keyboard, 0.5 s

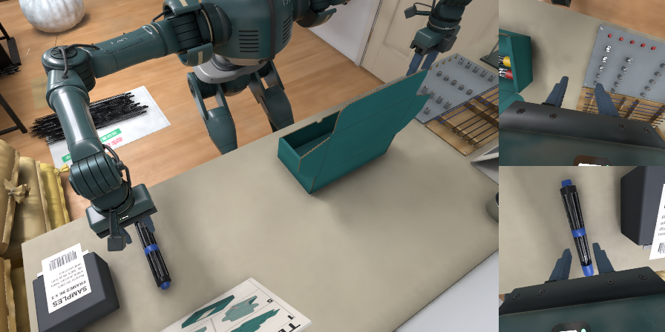R -246 587 272, 1 100 0, -86 1 -51, 40. L 471 506 724, 0 100 0, 86 0 50, 50. Base. Camera 666, -1 80 61, 100 1 0

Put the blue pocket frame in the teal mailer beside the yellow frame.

R> d3 f34 w3
